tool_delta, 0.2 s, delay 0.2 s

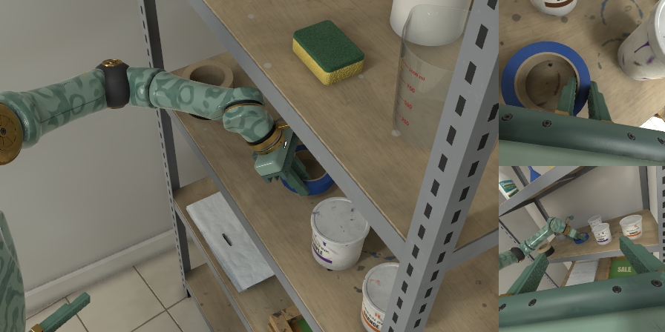R -187 832 429, 65 7 75, 73 18 -66, 110. L 96 1045 853, 55 82 -15, -25 -1 -97, 19. Camera 2036, -1 76 65, 100 1 0

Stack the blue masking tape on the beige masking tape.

R500500500 L485460425505500494481
